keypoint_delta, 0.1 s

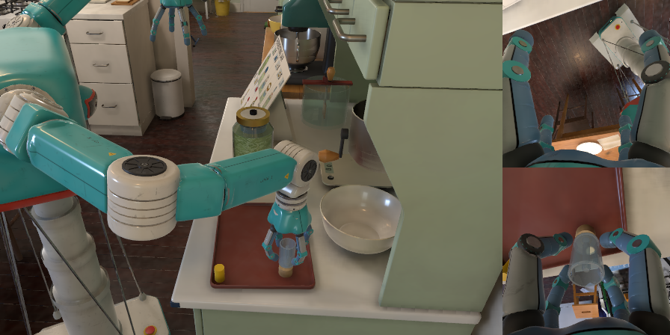R 77 602 614, 0 100 -1, 48 -1 -88, 43, tips 0 -28 123, 28 0 123, 0 28 123, -29 0 123. L -199 299 1140, 0 100 0, 43 0 -90, 126, tips 0 73 123, 73 0 123, 0 -73 123, -73 0 123. Base. Camera 1530, 0 54 84, 100 0 0

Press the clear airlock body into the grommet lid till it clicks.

R500502500499501500499500500t500500499m500500500r500500500 L500500500 B500500500
